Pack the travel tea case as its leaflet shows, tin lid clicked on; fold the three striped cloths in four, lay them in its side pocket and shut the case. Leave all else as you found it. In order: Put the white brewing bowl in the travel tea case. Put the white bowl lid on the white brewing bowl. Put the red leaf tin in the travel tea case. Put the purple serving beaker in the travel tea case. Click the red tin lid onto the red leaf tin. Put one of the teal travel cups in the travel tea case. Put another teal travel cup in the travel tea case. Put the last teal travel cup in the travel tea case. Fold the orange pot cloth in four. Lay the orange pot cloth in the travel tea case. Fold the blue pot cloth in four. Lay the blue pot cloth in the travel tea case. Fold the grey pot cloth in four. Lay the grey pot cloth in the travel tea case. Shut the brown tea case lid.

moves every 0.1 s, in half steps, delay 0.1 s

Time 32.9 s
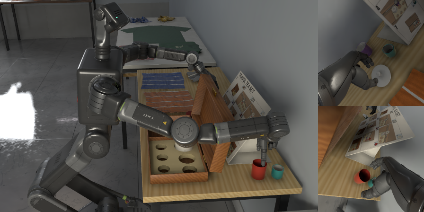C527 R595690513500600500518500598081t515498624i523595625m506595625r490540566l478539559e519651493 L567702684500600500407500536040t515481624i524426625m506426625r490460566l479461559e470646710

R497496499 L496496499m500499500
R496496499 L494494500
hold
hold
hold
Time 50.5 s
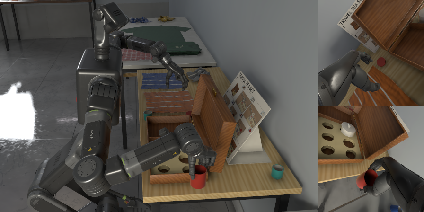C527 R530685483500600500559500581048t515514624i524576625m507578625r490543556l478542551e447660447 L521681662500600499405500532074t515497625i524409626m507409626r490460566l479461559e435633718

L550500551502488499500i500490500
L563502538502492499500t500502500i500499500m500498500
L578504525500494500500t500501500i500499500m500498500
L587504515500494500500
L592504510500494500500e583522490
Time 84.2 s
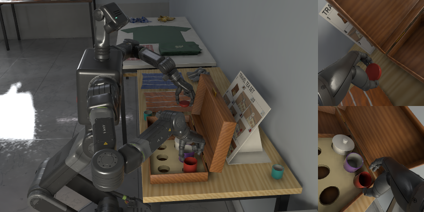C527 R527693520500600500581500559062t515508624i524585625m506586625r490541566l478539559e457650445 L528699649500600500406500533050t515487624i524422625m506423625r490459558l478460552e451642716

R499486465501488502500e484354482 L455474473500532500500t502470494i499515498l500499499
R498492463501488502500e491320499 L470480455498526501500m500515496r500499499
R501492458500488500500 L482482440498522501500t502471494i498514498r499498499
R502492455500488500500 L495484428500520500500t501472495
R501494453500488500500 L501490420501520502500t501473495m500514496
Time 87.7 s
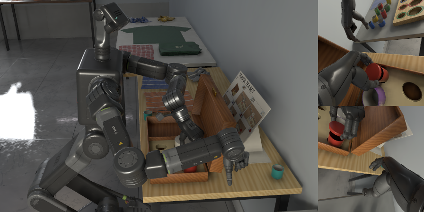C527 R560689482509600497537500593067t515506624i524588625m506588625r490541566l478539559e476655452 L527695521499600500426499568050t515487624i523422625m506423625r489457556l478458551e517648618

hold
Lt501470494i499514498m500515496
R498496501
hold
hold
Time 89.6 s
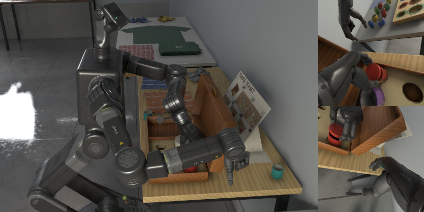C527 R561688482510599496536500593067t515506624i524588625m506588625r490541566l478539559e476655451 L528697521500600500426500568050t514488624i524422625m506423625r489457556l478458551e516650618

L499504503t503471494
L499504503
L496502501
L496502501
L497504503
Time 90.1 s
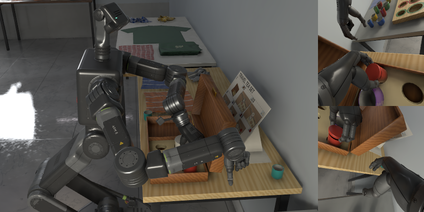C527 R561688482510599496536500593067t515506624i524588625m506588625r490541566l478539559e476655451 L528698521500600500426500568050t515488624i524422625m506423625r489457556l478458551e516650618

L499504503
L499504503
L498504501
L498504501
L498504501
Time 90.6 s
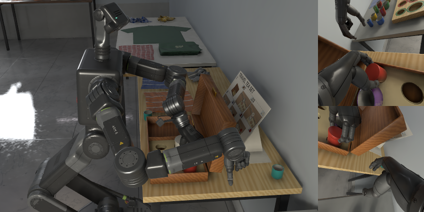C527 R561688482510599496536500593067t515506624i524588625m506588625r490541566l478539559e476655451 L528700521500600500426500568050t515488624i524422625m506423625r489457556l478458551e516651618

L499502503
L499504503
L499498503
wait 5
L499500503
L499506503
L499512503
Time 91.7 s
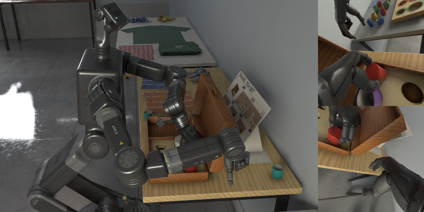C527 R561688482510599496536500593067t515506624i524588625m506588625r490541566l478539559e476655451 L528700521500600500426500568050t515488624i524422625m506423625r489457556l478458551e516652618

L497516503
L497518503t503469494i498515498m501515496
L499518503t503468493i498516497
L499520503t503467493m500517495
hold
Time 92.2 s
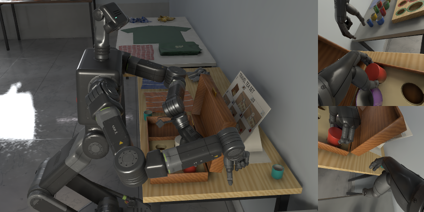C527 R560688482510599496536500593067t515506624i524588625m506588625r490541566l478539559e476655451 L528700521500600499426501568050t515488624i524423625m507423625r489457556l478458551e516652618

L497520503i499516497
L497520503t503466492
hold
L497520503
L497522503
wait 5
L499506503500500500500
L497512503
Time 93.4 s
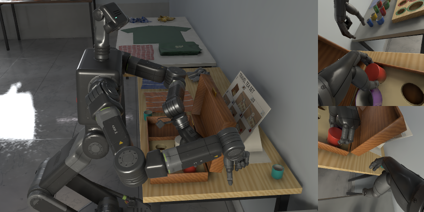C527 R560688482510599496536500593067t515506624i524588625m506588625r490541566l478539559e476655451 L528701521500600499426501568050t514488624i524424625m506424624r489457556l478458551e516653618

L497514503503500501500t503467493
L497510503503500501500
L497508503
L497504503t503468494i498514498m500515497
L497502503
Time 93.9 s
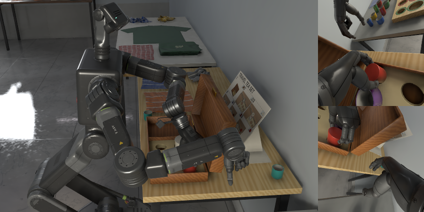C527 R560688482510599496536500593067t515506624i524588625m506588625r490541566l478539559e476655451 L528701521500600500426500567050t514488624i524423625m506424625r489457556l478458551e516652617

L497500503
L497500503t503470495
Lt502471495i498514498m499515496
Lt502472495i498513498m499514496
Lt502472495
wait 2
L499498503t502470494i499514497m500515496
L499494503
L499490503
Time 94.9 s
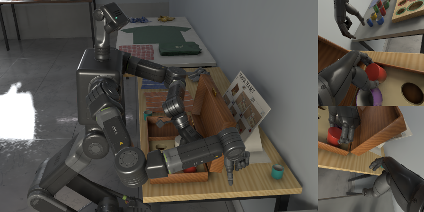C527 R561688482510599496536500593067t515506624i524588625m506588625r490541566l478539559e476655451 L528700521500600500426500568050t514488624i524423625m506423625r489457556l478458551e516652618

L497488503
L496488501
L498490501
L498492501
hold
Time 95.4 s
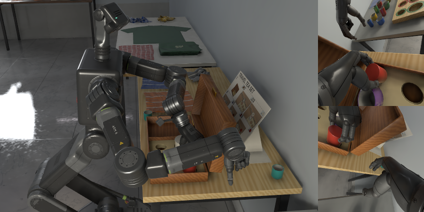C527 R561688482510599496536500593067t515506624i524588625m506588625r490541566l478539559e476655451 L528698521500600500426500567050t514488624i524423625m506423625r489457556l478458551e516651617

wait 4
L499500503
L499504503
L499504503
L496504501
L496504501
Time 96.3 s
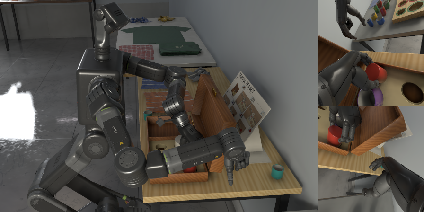C527 R561688482510599496536500593067t515506624i524588625m506588625r490541566l478539559e476655451 L528699521500600500426500567050t514488624i524423625m506423625r489457556l478458551e516652618

L496504501
L499502503
L499502503
L499504503
hold
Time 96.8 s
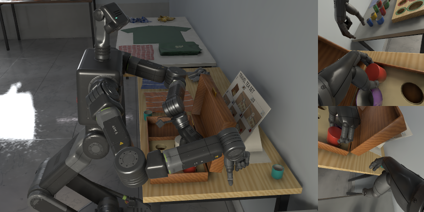C527 R560688482510599496536500593067t515506624i524588625m506588625r490541566l478539559e476655451 L527700521500600500426500568050t514488624i525423625m506423625r489457556l478458551e516653618

L499496503
hold
hold
hold
hold
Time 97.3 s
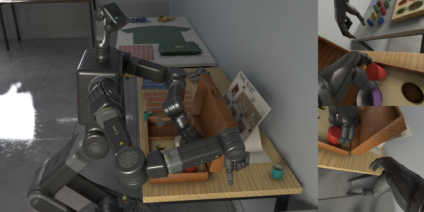C527 R561688482510599496536500593067t515506624i524588625m506588625r490541566l478539559e476655451 L528700521500600500426500567051t514489624i525423625m506423625r489457556l478458551e516652618

hold
L499498503t500483498i499507499m500508498
Lt500498500i500501500m500501500
Lt500501500i500499500m500499500
Lt500501500i500498500m500499500
Lt500501500i500498500m500498500
Lt500502500i500498500m500497500
Lt500506500i500493500m500492500r500501502l500501501
Lt501504500i499493500r500502506l501502505
Lt501501500r500501504l501501504
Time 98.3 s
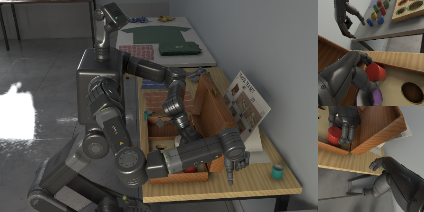C527 R561688482510599496536500593067t515506624i524588625m506588625r490541566l478539559e476655451 L528700521500600500426500567063t514494624i525417625m506416625r490458557l478459551e516653618

Lt501498500r501503504l500500505
Lr501502504l500501504
Ll501501504
Lt500499500r500500502
Lr500500502
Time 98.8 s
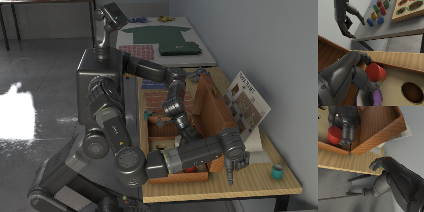C527 R561688482510599496536500593067t515506624i524588625m506588625r490541566l478539559e476655451 L528700521500600500426500567065t515493624i524414625m506414625r491461564l479461559e516653618

Ll500500501
L498496501r500499501
R501496502 L496480501r499499501
R503498503 L495462504
R508498504 L494448515
R512498504 L494446534
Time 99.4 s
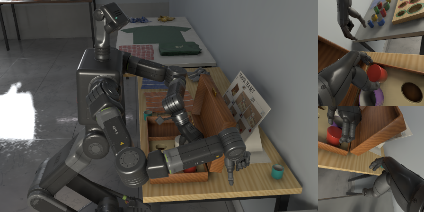C527 R561689482510599496536500593067t515506624i524588625m506588625r490541566l478539559e477656452 L527694522500600500426500568065t515493624i524414625m506414625r490460566l479461560e517650618

R514498504 L492460559500502500500
R512500504 L490480583500504500500
R512498504499498498500 L488494597500504500500e509498590
R512498504 L488496597500504500500e503498592
R512500504 L487496595500504500500e497500594
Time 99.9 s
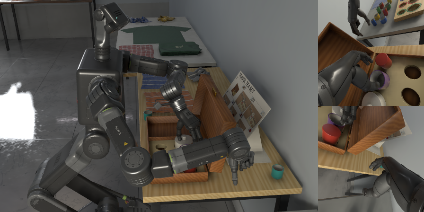C527 R565689483510599496535500594067t515506624i524588625m506588625r490541566l478539559e481657454 L525689541500600500428500569065t515493624i524414625m506414625r490460566l479461560e519648637

R513500502 L487498595500504500500e491500594
R512500504 L488498597501504502500
R512498504 L490496596501504502500
R512498504 L490496596500504500500
R514498504 L488496597500504500500
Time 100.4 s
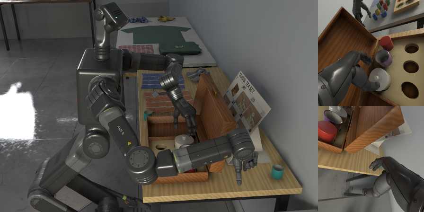C527 R569689483510599496535500594067t515506624i524588625m506588625r490541566l478539559e484658456 L522689565500600499430501572065t515493624i524414625m506414625r490460566l479461560e514648662

R513498502499498498500 L488498597500506500500
R511500503 L490498596e452490596
R512498504 L490498596e446482592
R512498504 L491498595e438484592
R514498504 L491502595501498502500
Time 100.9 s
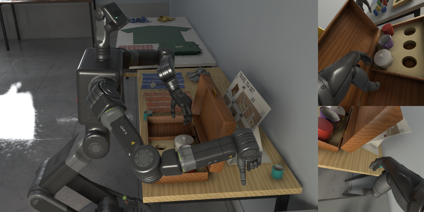C527 R573690484511599496534500594067t515506624i524588625m506588625r490541566l478539559e488658459 L520689589501600499432501574065t515493624i524414625m506414625r490460566l479461560e501646687

R513500502 L492504597501492502500
R514500504 L494504597502488499500
R512498504 L494504597502486499500
R512498504499498498500 L493506595500488500500
R512498504 L496506596500488500500
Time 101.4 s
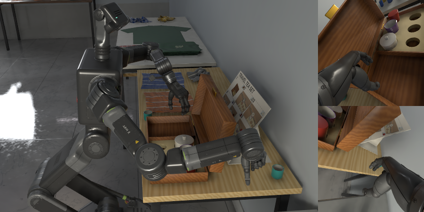C527 R576690484511599496534500594067t515506624i524588625m506588625r490541566l478539559e491659461 L519690613500600500426501567065t515493624i524414625m506414625r490460566l479461560e479644706

R513500502 L496506596500488500500
R513500502 L496504596500488500500
R513498502 L493506595500488500500
R512498504 L496504596500486500500
R511500503 L496506596501486502500
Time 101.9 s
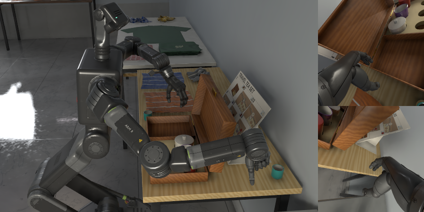C527 R580691485512599496534500594067t515506624i524588625m506588625r490541566l478539559e495658464 L518692636501600499419501559065t515493624i524414625m506414625r490460566l479461560e454639716

R514500504 L497506594501488502500
R516500503499498498500 L507506586500488500500
R513498502 L520504573500488500500
R513500502 L540504558500486500500
R513500502 L556502543502484499500
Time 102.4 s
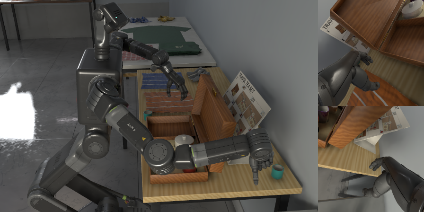C527 R584691486512599496533500594067t515506624i524588625m506588625r490541566l478539559e498658467 L522693657500600499413500550065t515493624i524414625m506414625r490460566l479461560e440635718

R515500501 L575502528502484499500
R515500501 L586500518500484500500
R514500504 L592500512500482500500e575512490
R513500502 L594500511500482500500t500501500i500499500m500499500
R513500500499498498500 L594500511501484497500
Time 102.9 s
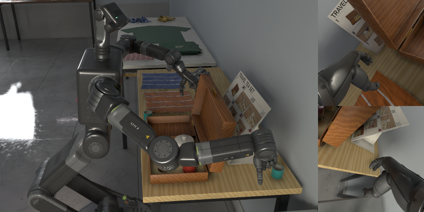C527 R588692486512599496533500594067t515506624i524588625m506588625r490541566l478539559e502657470 L543694662499600499407500536065t515493624i524413625m506413625r490460566l479461560e456639716

R513500502 L594500509501484497500
R512498504 L591502508501484497500
R511498503 L589502507500484500500
R511498501 L577512498500488500500
R511498501 L563518486
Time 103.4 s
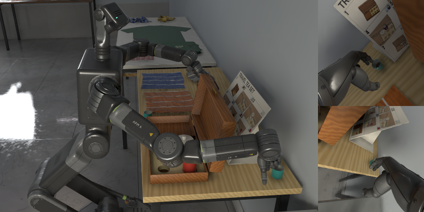C527 R591692487513599496532499595067t515506624i524588625m506588625r490541566l478539559e506655473 L566696663499600499403500524066t515494624i524413625m506413625r490460566l479461560e474643709

R506498500 L544522479501498497500
R503498501 L528518482
R501498502 L513510489
hold
hold
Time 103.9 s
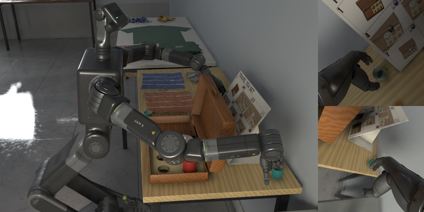C527 R593692487513599496532500595067t515506624i524588625m506588625r490541566l478539559e507655475 L573700660500600500403500523066t515494624i524413625m506413625r490460566l479461560e481645705

R498496501
hold
hold
hold
L497498499
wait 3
R496498499 L499498498
R494498494 L501498496 B500500503
R490498489500502500500 L503498491500502500500 B500499506
R484498484500504500500 L508498487500504500500 B501498509
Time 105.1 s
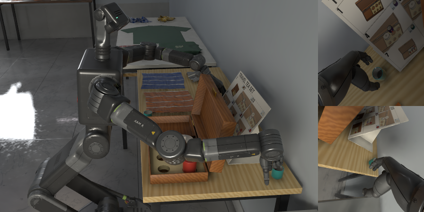C527 R593692487513599496532500595067t515506624i524588625m506588625r490541566l478539559e507655474 L573700660500600500403500523066t515494624i524413625m506413625r490460566l479461560e480645705

R480498477500504500500 L510498480500506500500e519496488 B501498512
R476498470500506500500 L513498473500506500500 B501498515
R474496468500506500500 L516496470500506500500 B501497517
R467498464498508501500 L516498468500508500500 B501497519
R466498460500510500500 L520496466500508500500 B501497521
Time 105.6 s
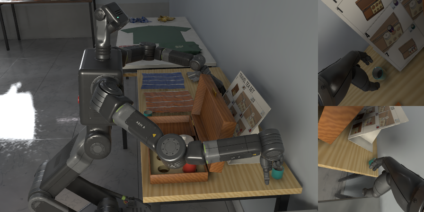C527 R593692487513599496531500595067t515506624i524588625m506588625r490540566l478539559e507656470 L573700659500600500403500523066t515494624i524413625m506413625r490460566l479461560e480645702

R464498458500510500500 L519498464500508500500 B501496523
R463498458500510500500 L520498462500510498500 B501496523
R463498455500508500500 L522498460500510498500 B501496523
R462498455500510500500 L520498461500510500500 B502496523
R463496458500510500500 L521498463500510500500 B502496523
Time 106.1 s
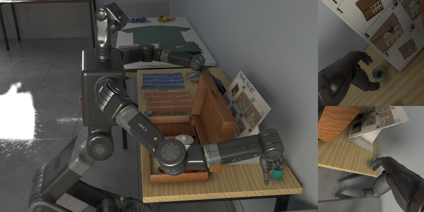C527 R593692487513599496532500595067t515506624i524588625m506588625r490540566l478539559e507657465 L573700660500600500403500523066t515494624i524413625m506413625r490460566l479461560e478647699

R467498461500508500500e459490462 L520498464500510500500 B501497522
R468498463500508500500 L519498467500508498500e527498482 B501497521
R469496464500508500500 L514498472500506498500 B501497519
R472496469500506500500 L513496474500506500500 B501497517
R477498474500506500500 L511498477500506500500 B501498514
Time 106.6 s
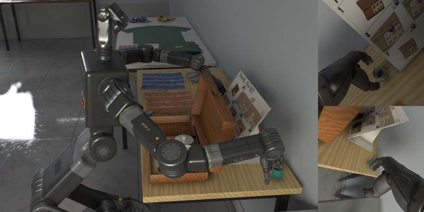C527 R593692487513599496531500595067t515506624i524588625m506588625r490540566l478539559e507655460 L572700660500600500403500523066t515494624i524413625m506413625r490460566l479461560e476647696

R482498480 L510498483500504500500 B501498511
R487496487500504500500 L507500489500504500500 B500499509
R489496493 L503498494 B500499506
hold
hold
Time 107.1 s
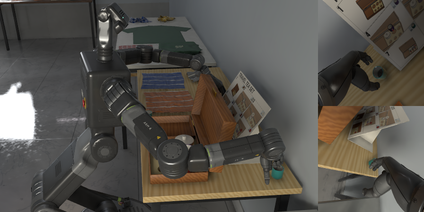C527 R593692487513599496531500595067t515506624i524588625m506588625r490540566l478539559e507653458 L572700660500600500403500523066t515494624i524413625m506413625r490460566l479461560e476647695

L498500500
hold
hold
hold
R507500508
R519502515
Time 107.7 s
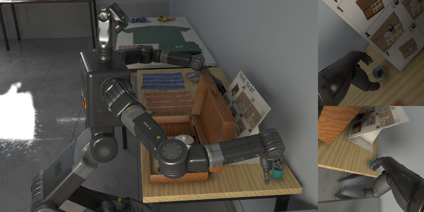C527 R593692487513599496531500595067t515506624i524588625m506588625r490540566l478539559e507654459 L573700660500600500403500523066t515494624i524413625m506413625r490460566l479461560e476647695

R532506526
R542506531
R547508535
R547508537
R543508539
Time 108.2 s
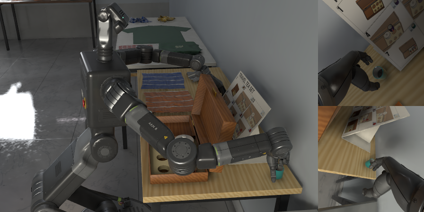C527 R603695494513599496531500595067t515506624i524588625m506588625r490540566l478539559e518657469 L573700660500600500403500523066t515494624i524413625m506413625r490460566l479461560e476647695

R539508541
R533506544
R528506548
R520506553
R512506555
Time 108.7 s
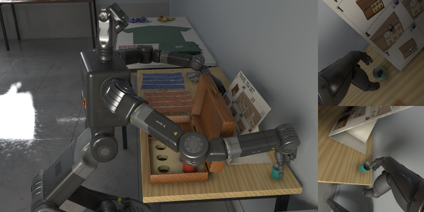C527 R612697505513599496531500595067t515506624i524588625m506588625r490540566l478539559e526658480 L573700660500600500403500523066t515494624i524413625m506413625r490460566l479461560e476647695

R508506552
R505504548
R503502536
R500500526
R499498514
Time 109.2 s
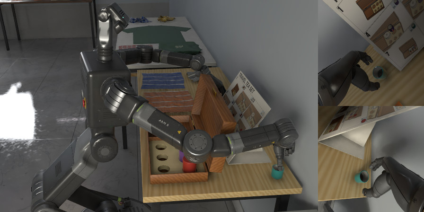C527 R614699516513599496531500595067t515506624i524588625m506588625r490540566l478539559e528660484 L573700660500600500403500523066t515494624i524413625m506413625r490460566l479461560e476647695

hold
hold
hold
R498502500 L498504500
R500510502 L500510498
R500518502 L500518498
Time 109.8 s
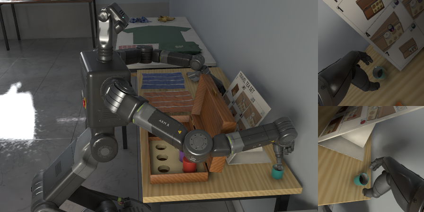C527 R614700517513599496531500595067t515506624i524588625m506588625r490540566l478539559e528660485 L573701660500600500403500523066t515494624i524413625m506413625r490460566l479461560e476647694

R500522502t500501500i500499500m500498500 L500520498t500499500i500501500
R498526500 L498524498t500495500i500503500m500502500l500500499
R498526502t500502500i500498500m500497500 L498524498t500498500i500502500l501500500
R498522502t501506500i500497500 L498524500t500493500i500504500m500504499l500500499
R498518502t500502500i500499500m500500501 L498518500t499500500i500501500m500501500l501500500
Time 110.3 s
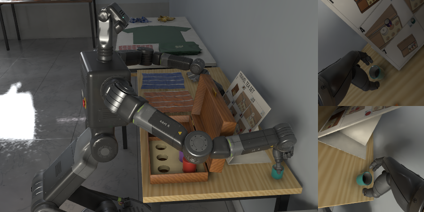C527 R615706518513599496531500595063t515507624i524586625m506586625r490540566l478539559e528663486 L573707660500600500403500523061t515491624i524415625m506414625r490460566l479461559e476650693

R496514500i500499500m500499500 L498514500t500501500
R496510500 L498510502t500502500
hold
R498500502
hold
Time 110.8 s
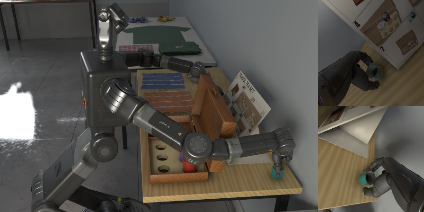C527 R615710518513599496531500595060t515509624i524585625m506585625r490540566l478539559e528664487 L573710660500600500403500523060t515491624i524416625m506415625r490460566l479461559e476652693

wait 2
Rt500506500i500494500m500494500 Lt500494500i500506500m500506500
Rt500512500i500488500m500489500 Lt500489500i500512500m500511500
Rt500513500i500488500m500488500 Lt500488500i500512500m500512500
Rt500503500i500499500m500499500 Lt500498500i500501500m500501500
Rt501508499i499498500m500498499r500500498l501501499 Lt501493499i499502500m500501499r500500498l500500499
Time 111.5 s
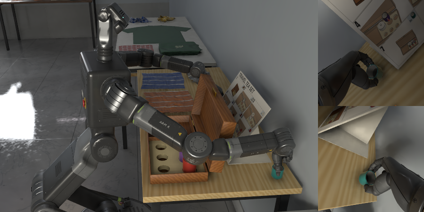C527 R615710518513599496531500595042t515518624i524575625m506575626r490540566l478539559e528664487 L573710660500600500403500523042t515482625i524425625m506425626r490460566l479461559e476652693

Rt501515497i499495499m500495498r500500497l501501497 Lt501485497i499506499m500504498r500500497l500500497
Rt501518497i499492499m500492498 Lt501482496i499509499m500508498
Rt501518496i499489498m500489497r500500497l501500497 Li499509498r500500497l501500497
Rr500500497 Lt501482496i499513498m500510498r500500497
Rt502518496i499488498l500500498 Ll501499498
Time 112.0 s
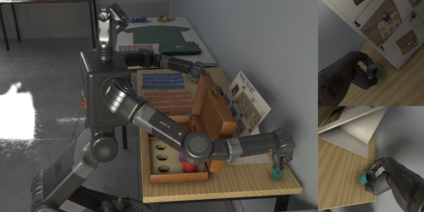C527 R615710518513599496531500595039t515521624i524575625m506575625r490540562l479539555e528664487 L573710660500600500403500523039t515479624i524425625m506425625r490460562l479461556e476652693

Ri499489498r500500497l500500498 Lr500500497l500499498
Rl500500498 Lt502484497i499510498m500507498l500500498
Lt501487498i499508499m500505499r500499497l500500498
Rr500501497l500501498 Ll500499498
Lr500499498
Lt502487497r500499498l500499499
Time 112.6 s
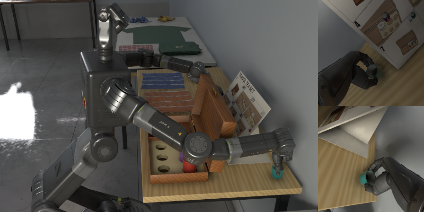C527 R615710518513599496531500595039t515521624i524574625m506575625r490541558l479540552e528664487 L573710660500600500403500523039t515480624i524425626m506426625r490459558l478459552e476652693

hold
R498494500r499501499l500501499 L498496500
R498482500 L496486500t501487498r500498499l500499499
R498466498 L496474500
R496446494 L494456504
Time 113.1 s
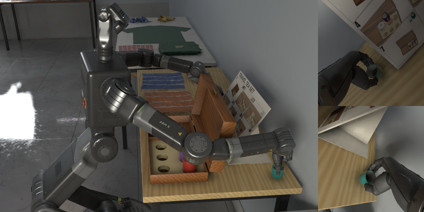C527 R615708517513599496531500595039t515521624i524574625m506575625r490542556l478541551e528663486 L573708660500600500403500523039t515480624i524425626m506426625r490458556l478458551e476651693

R493438488e501472484 L490448505
R490440475 L482448507
R485452461 L473456508t501486497i499509498m500506498
R480464445 L461466511t501484497i499510498m500507498
R477472437 L453474513t502481496i498511498m500508498
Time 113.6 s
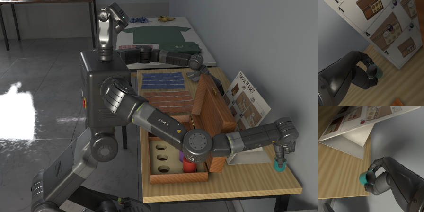C527 R613696511513599496531500595039t515521624i524574625m506575625r490542556l478541551e526657480 L569698661500600500403500523039t515480624i524426626m506426625r490457556l478458551e472646698

R475476436 L445482516t502480496e456486529
R471478438 L441486514e452484530
R464480444 L441490510500502500500
R456482453 L440492506500504500500
R447484464 L438494502500506500500
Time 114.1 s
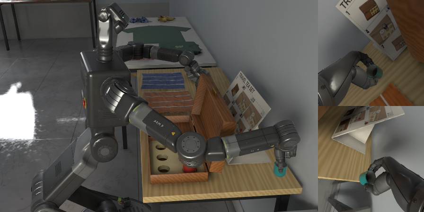C527 R606691496513599496531500595039t515521624i524574625m506575625r490542556l478541551e519656470 L556694664500600500403500523039t515480624i523425626m506426625r490457556l478458551e460644705

R440488472500498500500 L438496500498506502500
R432492481 L438498498498508502500
R429494487500498500500 L440498498500508500500
R433494491500498500500 L446498498500506500500
R439494492 L452498499500506500500
